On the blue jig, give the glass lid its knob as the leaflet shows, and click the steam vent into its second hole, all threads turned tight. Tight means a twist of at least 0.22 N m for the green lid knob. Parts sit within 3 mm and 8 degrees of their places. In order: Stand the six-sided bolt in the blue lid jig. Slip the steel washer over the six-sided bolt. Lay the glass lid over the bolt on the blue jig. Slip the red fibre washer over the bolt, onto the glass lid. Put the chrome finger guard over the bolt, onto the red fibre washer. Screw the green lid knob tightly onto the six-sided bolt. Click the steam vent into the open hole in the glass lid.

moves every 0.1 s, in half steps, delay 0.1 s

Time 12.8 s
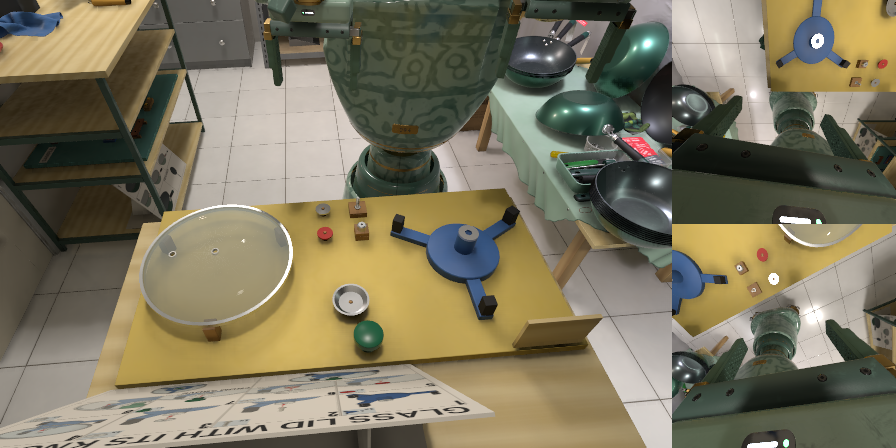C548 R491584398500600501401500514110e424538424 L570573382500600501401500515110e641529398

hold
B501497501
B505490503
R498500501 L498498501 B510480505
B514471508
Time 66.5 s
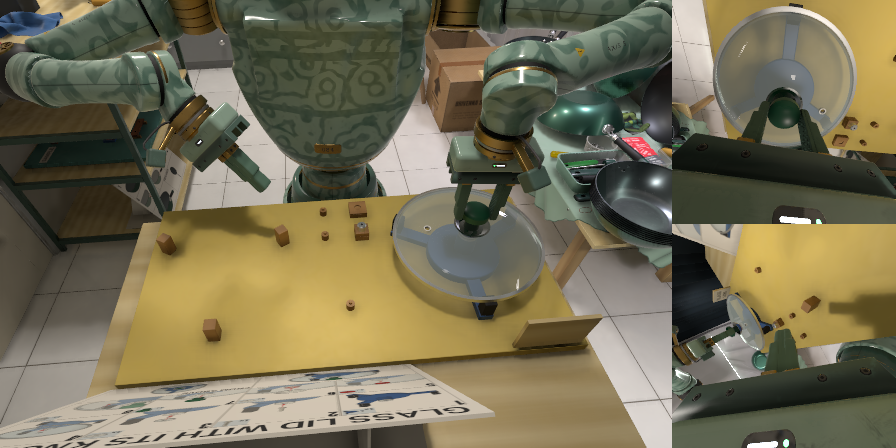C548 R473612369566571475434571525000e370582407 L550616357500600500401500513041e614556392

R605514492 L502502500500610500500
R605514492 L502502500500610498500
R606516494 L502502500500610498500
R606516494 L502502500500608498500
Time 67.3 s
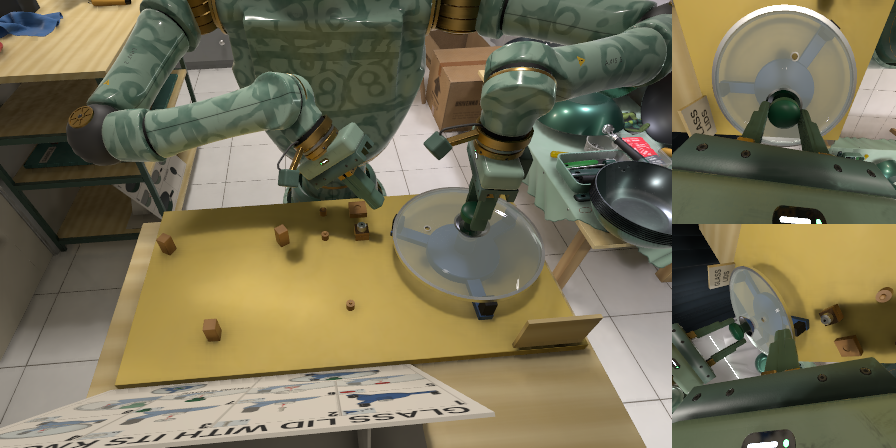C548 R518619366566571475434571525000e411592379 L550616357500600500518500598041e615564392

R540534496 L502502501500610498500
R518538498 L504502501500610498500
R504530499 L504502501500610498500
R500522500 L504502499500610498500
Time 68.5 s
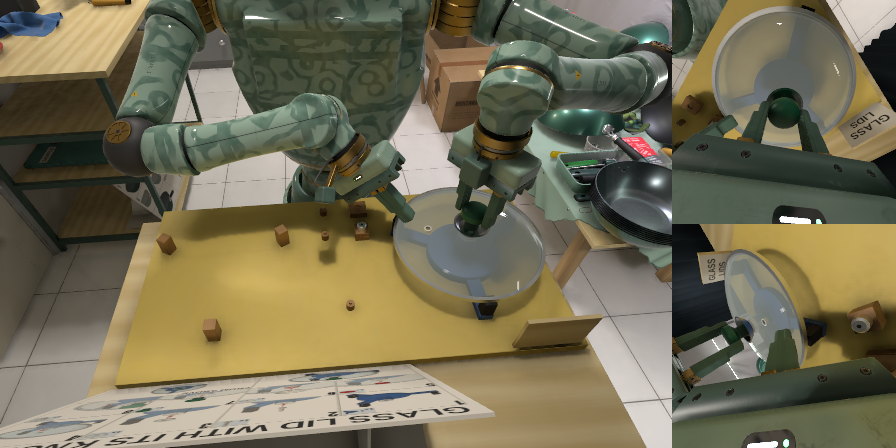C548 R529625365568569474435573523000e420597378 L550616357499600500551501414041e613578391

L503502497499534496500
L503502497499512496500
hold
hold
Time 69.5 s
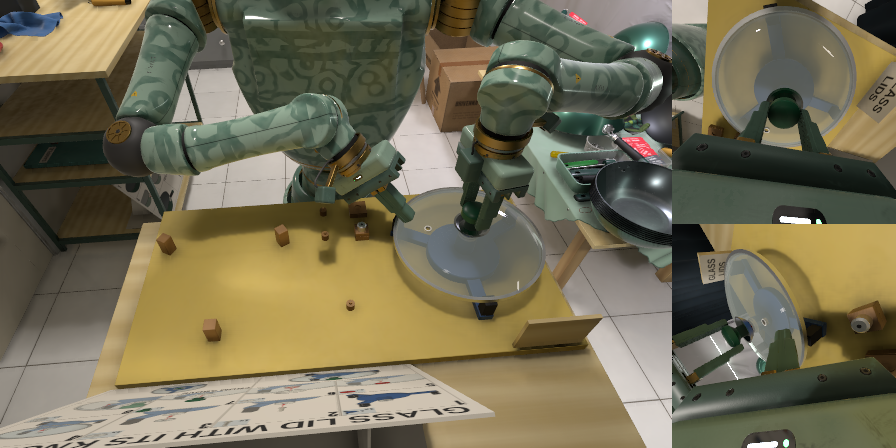C548 R529625365568569474435572523000e420597378 L550616357499600500523500403041e612580391

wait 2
R498520500 L503500497500488498512
R498518500 L503502497500470498500
R498516500 L504502499500436500500
R498514500 L502500500500406502500
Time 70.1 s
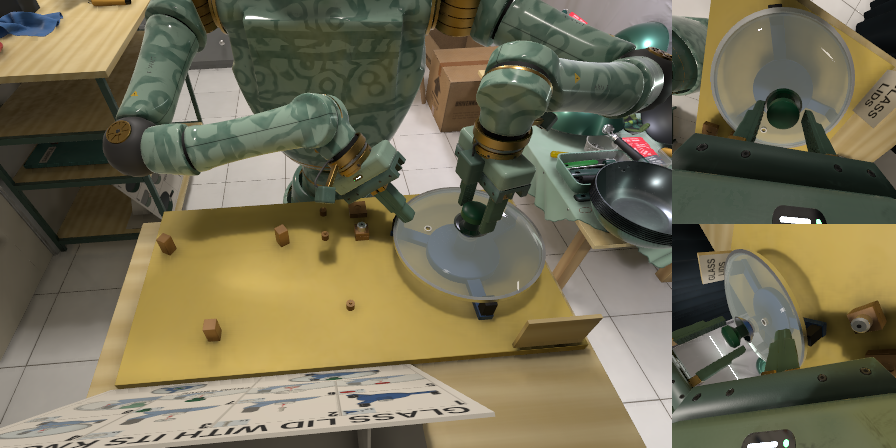C548 R529625365568569474435572524000e420597378 L550616357500600500533500406053e612579391

R498512500 L500498500498392500500
L500498500498388500500
L500500500499388502500
L500500500500390502500
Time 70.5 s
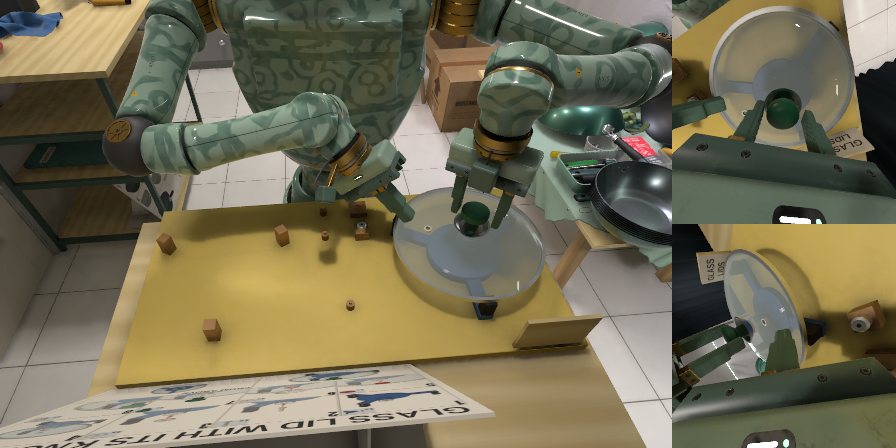C548 R529625365567570475435572524000e420596378 L550616357500600500589500454053e614574391

L500500500500390500500
R498512500 L500500500500388500500
L500500500498388500500
L500498500498388500500
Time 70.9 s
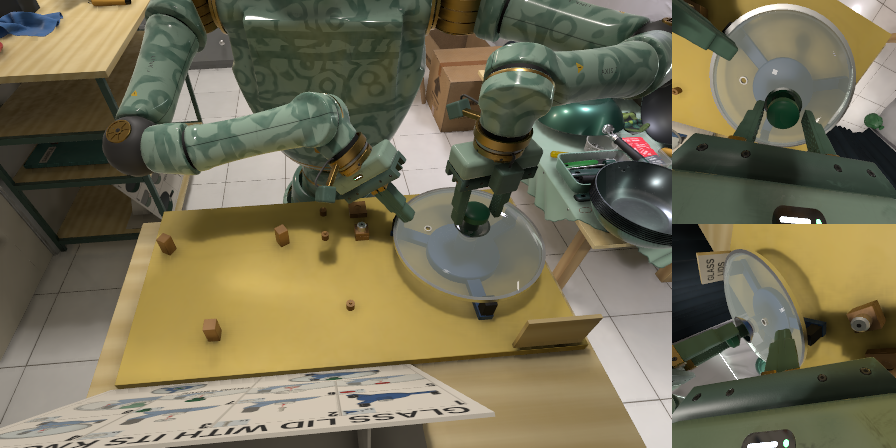C548 R529625365567570475435572524000e420596378 L550616357500600500594500534053e614569391

L500498500500388502500
L500500500500388502500
L500500500500388500500
L500500500500388500500
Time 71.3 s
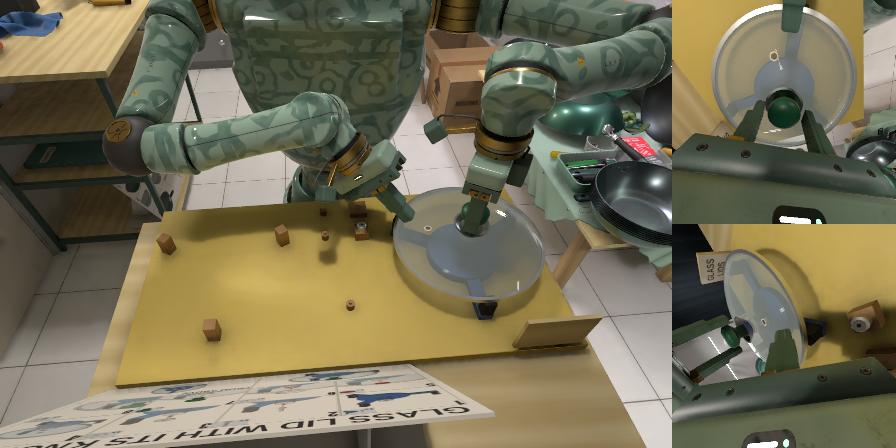C548 R529625365567570475434572524000e420596378 L551616357500600500538500593053e615564392

L500500500500390500500
L500500500500390500500
L500500500498388500500
L500500500498388500500
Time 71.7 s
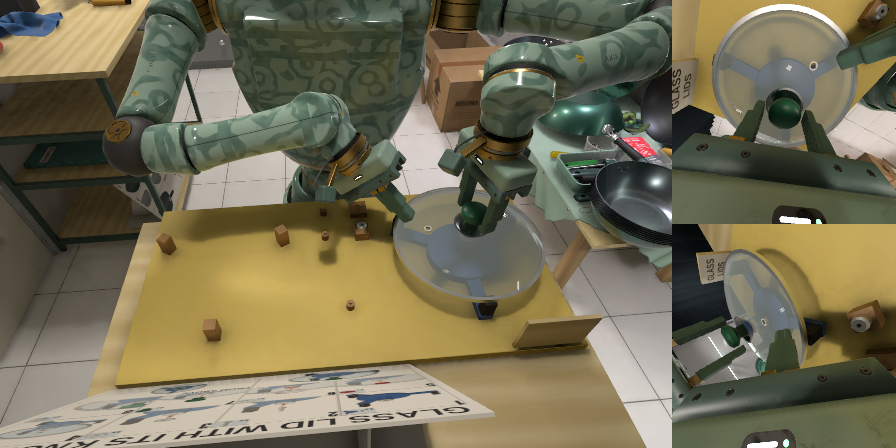C548 R529625365567570475434572524000e420596378 L550616357500600500457500590053e615560392

L500498500500388502500
L500498500500388502500
L500500500500390500500
L498500500500388500500
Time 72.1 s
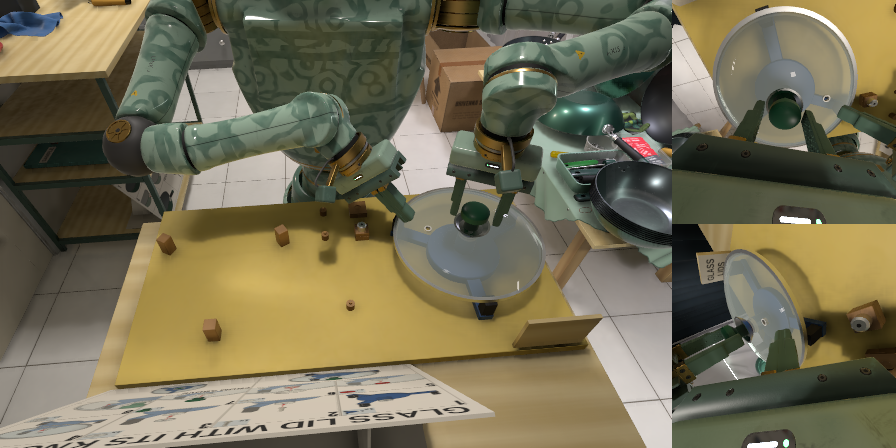C548 R529625365567570475434572524000e420596378 L551616357500600500404500529053e614556392

L498500500499388502500
L500500500499392502500
L500500500500406500500
L500500500500426500460
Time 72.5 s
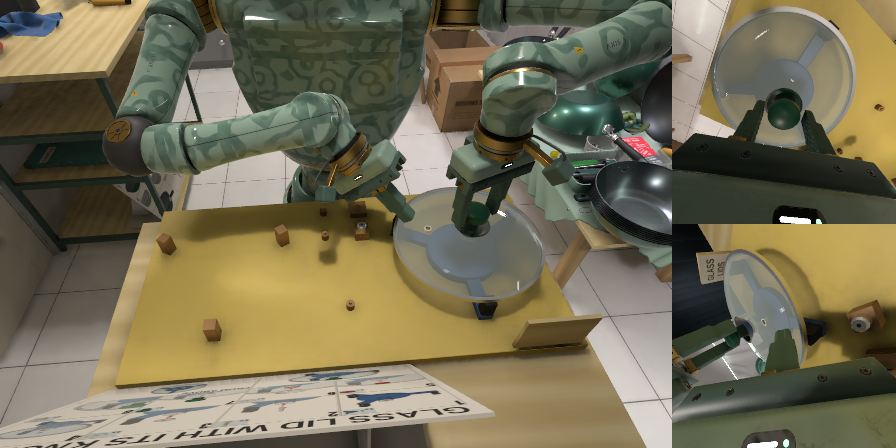C548 R529625365567570475434572524000e420596378 L550616357500600500414499449053e614552393

L500500500500462500460
L500498500500498500460
L500498500500532500490
L500498500500560500490
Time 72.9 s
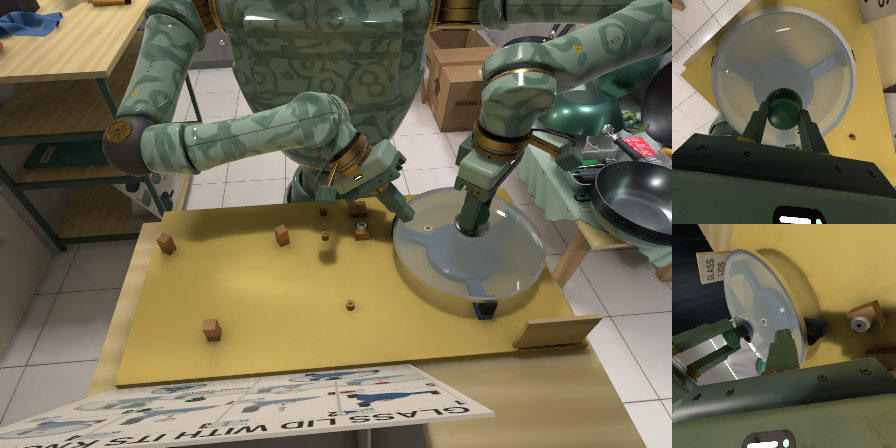C548 R529625365567570475434572524000e420596378 L550616357500600500434500425041e613551393

L502498501500584500490
L502500501500600500500
L502500500501608498500
L502500500501608498500
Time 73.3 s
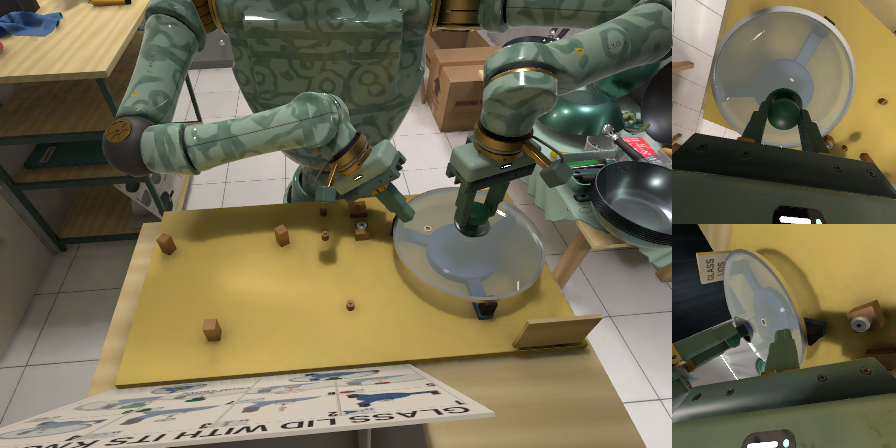C548 R529625365567570475434572524000e420596378 L550616357499600499404499474041e614554393

L502500500500608498500
L502498501500608498500
L502498500500610498500
L502500500500610498500
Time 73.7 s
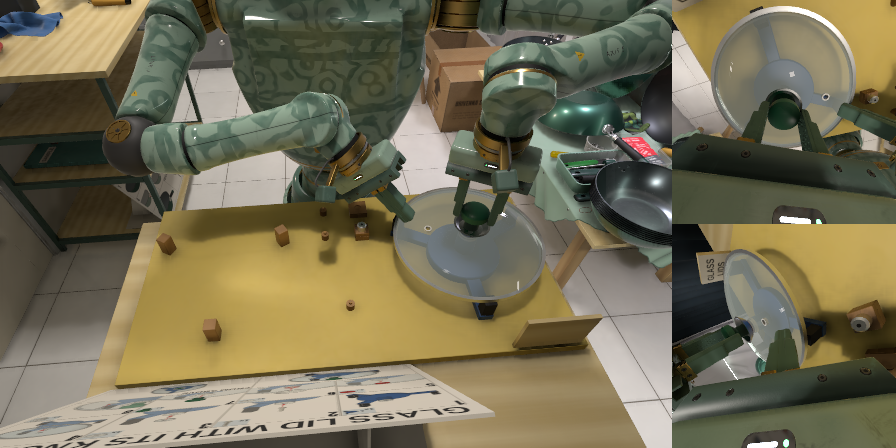C548 R529625365567570475435572524000e420596378 L550616357499600500414499551041e615558392

L504500499500608498500
L504500499500608498500
L504498499500610498500
L504498499499610496500
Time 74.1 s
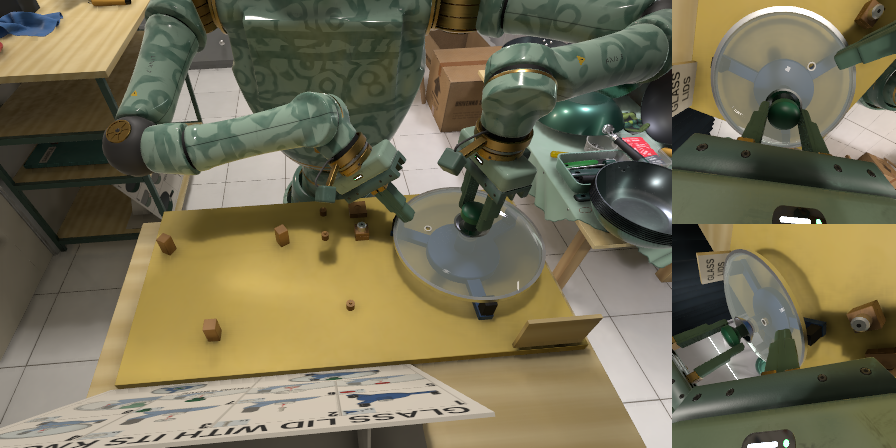C548 R529625365567570475435572524000e420596378 L550616357499600500478499598041e615562392

L504498499499608496500
L502498500500610498500
L502498500500610498500
L502498500500608498500
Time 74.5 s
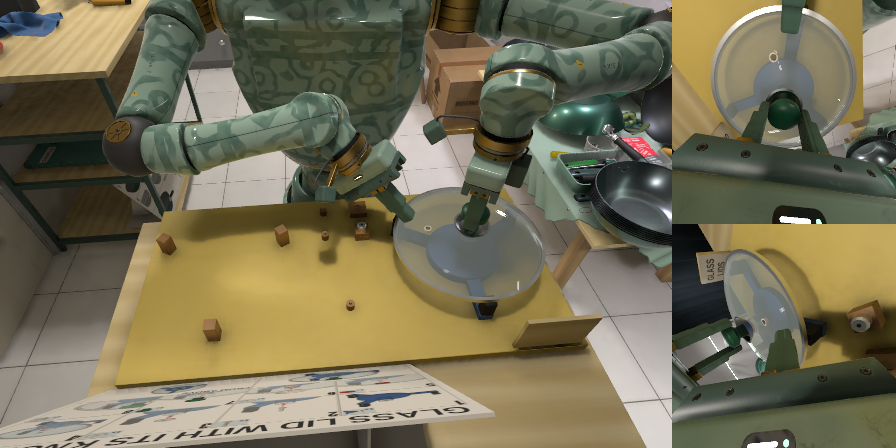C548 R529625365567570475435572524000e420596378 L550616357499600501556500583041e615567392

L504498499500608498500
L504498499500608500500
L504498499500610498500
L502498500500610498500
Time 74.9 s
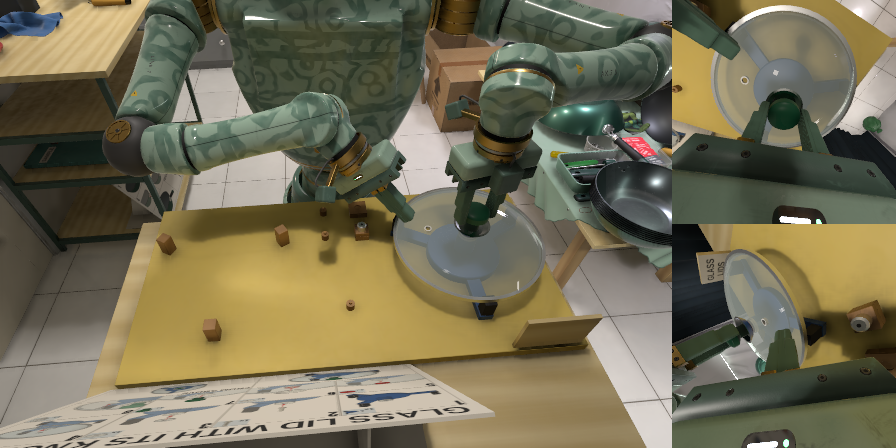C548 R529625365567570475435572524000e420596378 L550617357499600500599501517041e614571392

L502498500500610498500
L504498499500608498500
L504498499500608498500
L504498499500606498500
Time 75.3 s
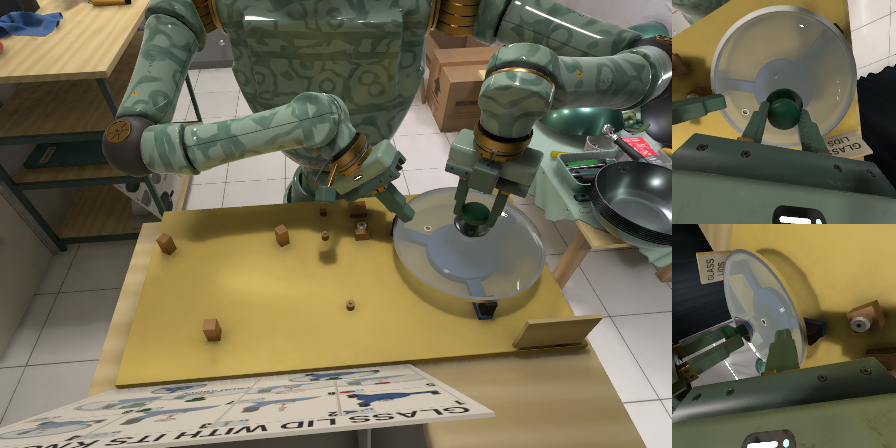C548 R529625365567570475435572524000e420596378 L550617357499600500580501440041e614576391

L504498499499588496500
L504498499499562496500
L504498499500534498500
hold
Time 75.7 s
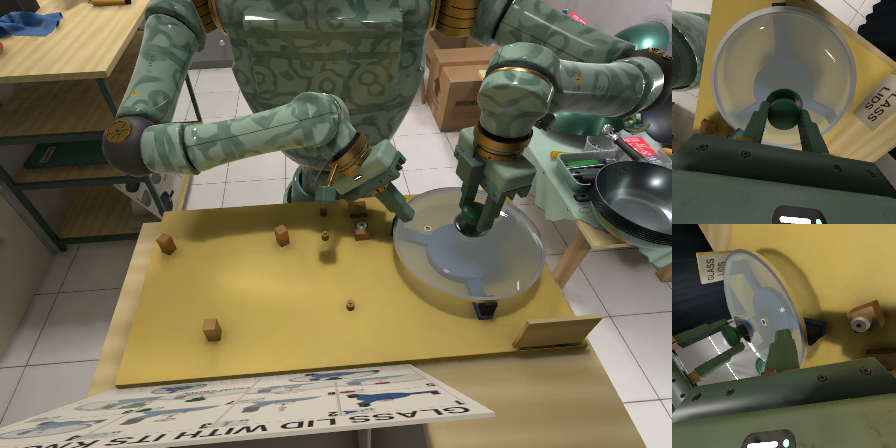C548 R529625365567570475435572524000e420596378 L550617357499600500528500404041e613580391

hold
hold
L500500500500500500500
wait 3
L502500500500486498512
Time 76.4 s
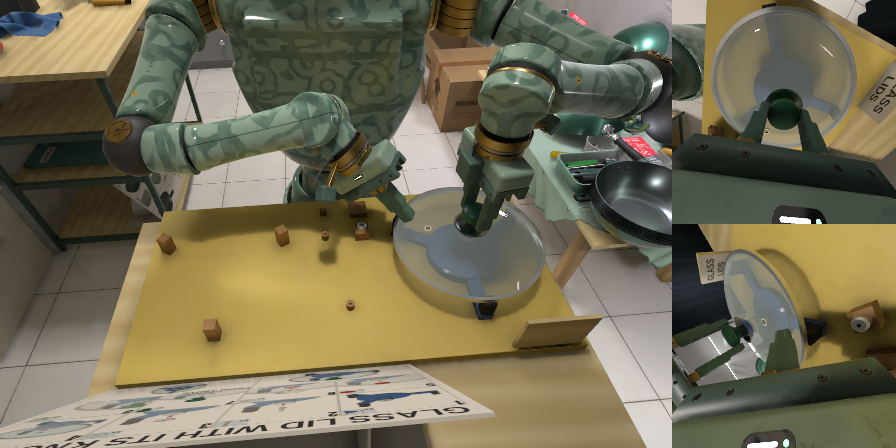C548 R529625365567570475434572524000e420596378 L550617357499600500522501403041e613580391

L504498499500470498500
R498510500 L502498500500438498500
L500500500498406500500
L500500500498392500500
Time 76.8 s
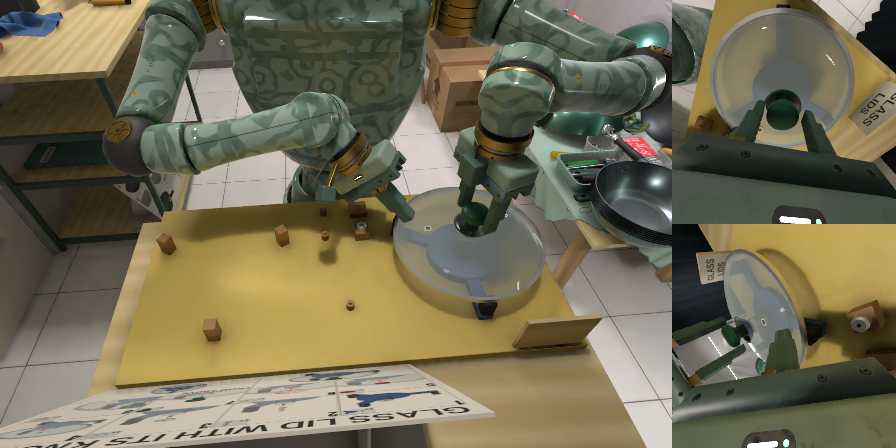C548 R529625365567570475434572524000e420596378 L551616357500600500546500411053e613578391

L500498500499388502500
L500498500500388502500
L500500500500388500500
L500500500500388500500
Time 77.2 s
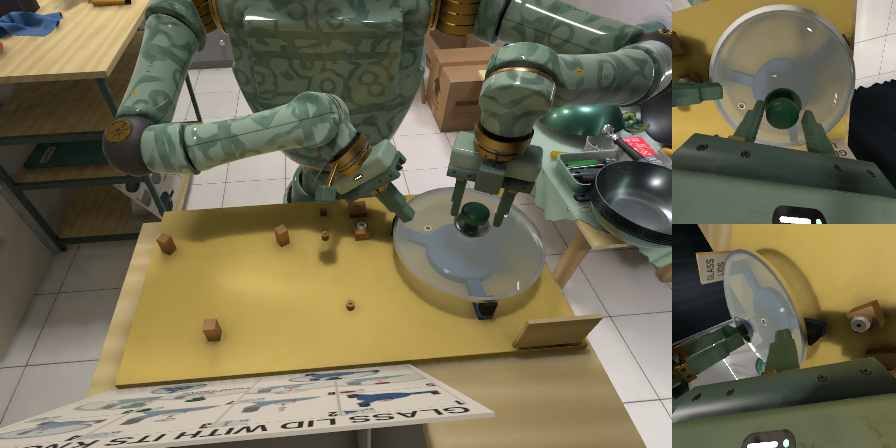C548 R529625365567570475434572524000e420596378 L551616357500600500596500473053e614573391

L500500500498388500500
L500498500498388500500
L500498500499388502500
L500500502500388502500
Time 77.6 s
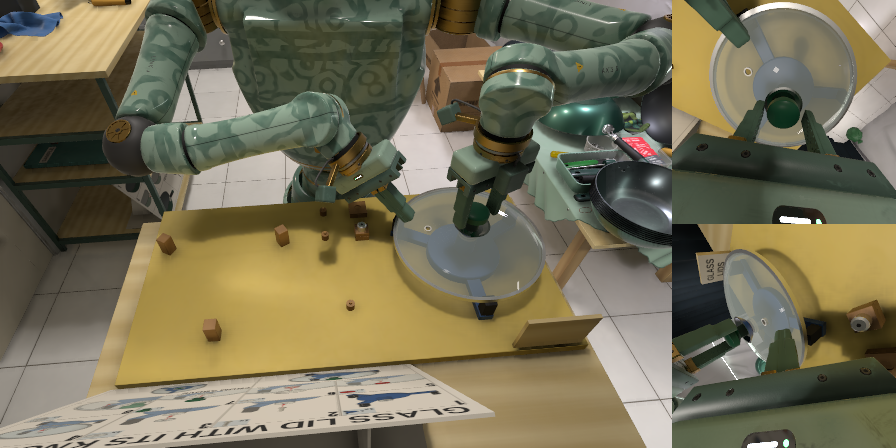C548 R529625365567570475434572524000e420596378 L550617356500600500585500553053e615568391

L500500502500390500500
L500500500500390500500
L498500500500388500500
L500500500500388500500
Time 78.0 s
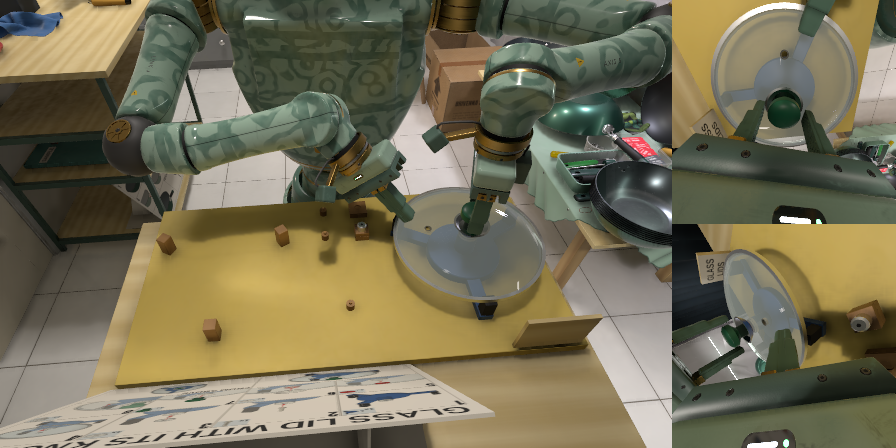C548 R529625365567570475434572524000e420596378 L551617357500600500518500598053e615564392

L500498500499388502500
L500498500499388502500
L500500500500390500500
L498500500500390500500
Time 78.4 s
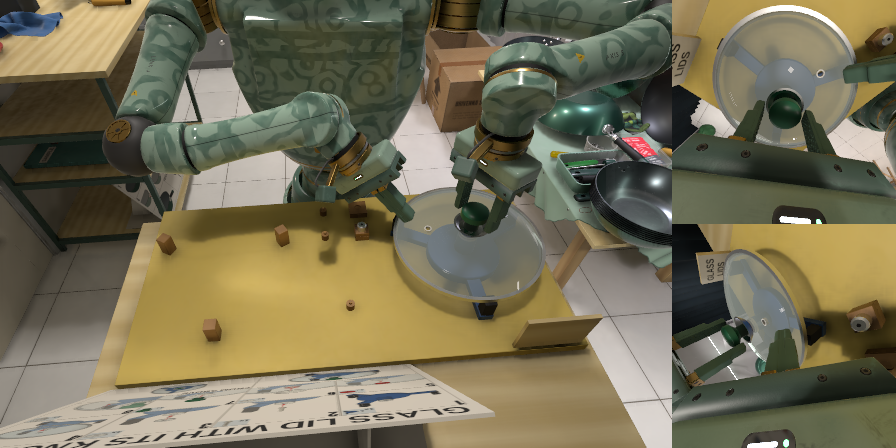C548 R529625365567570475434572524000e420596378 L551616357500600499439500579053e615560392

L498498500500388502500
L500498502500388502500
L500500500500388500500
L500500500500388500500
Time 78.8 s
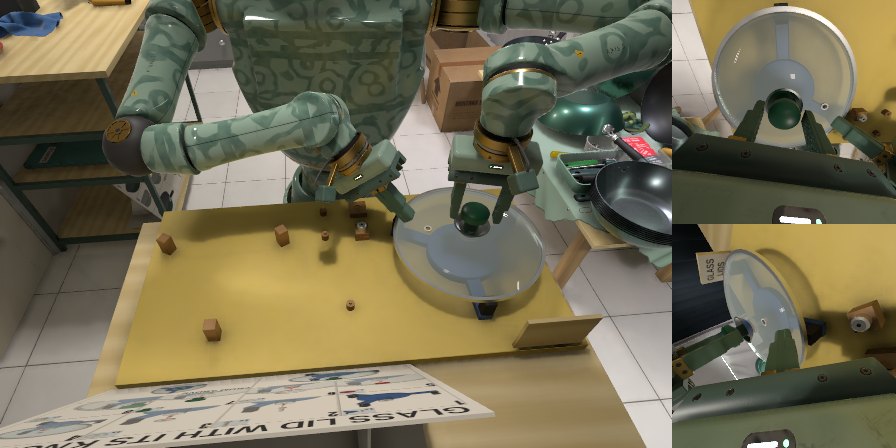C548 R529625365567570475434572524000e420596378 L550616357500600500400500508053e614555392

L500500500500392500500
L500500500500406502500
L500500500500428502460
L500500500500464500460
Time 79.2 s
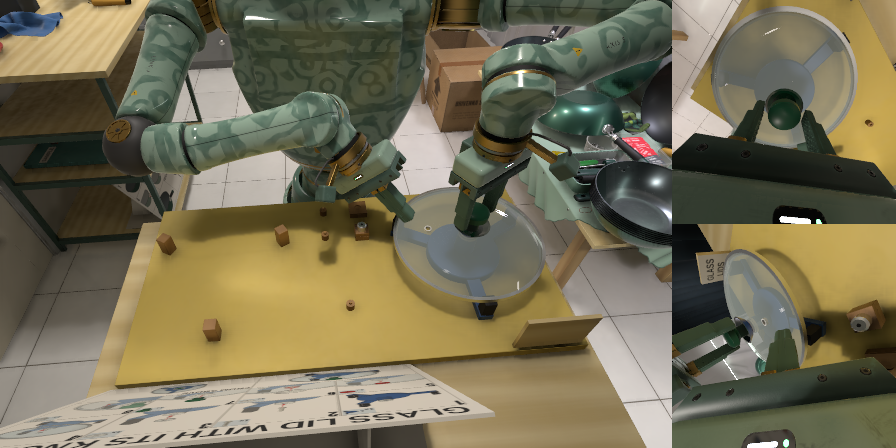C548 R529625365567570475434572524000e420596378 L550617357500600500423500436053e614552392

L500498500500498500460
L500498500500532500490
L500498500498558500490
L500498500498584500490
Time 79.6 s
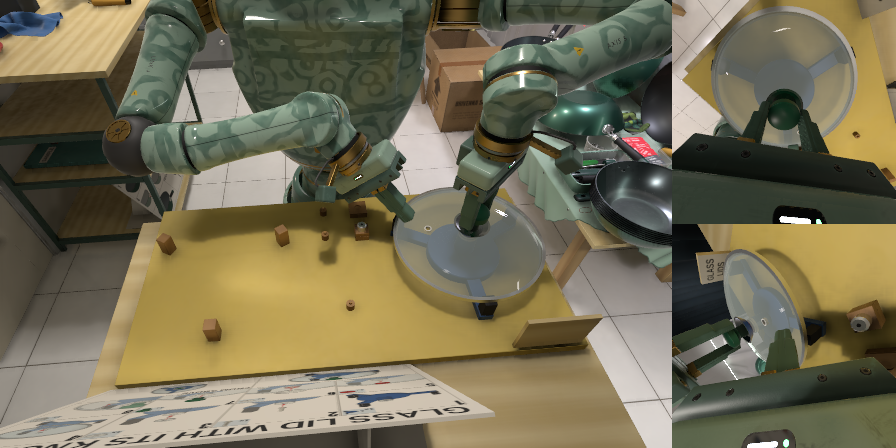C548 R529625365567570475434572524000e420596378 L551617357500600500428500431041e614551392

L500498500500600500500
L500498500500608498500
L500498500500608498500
L500498500500608500500
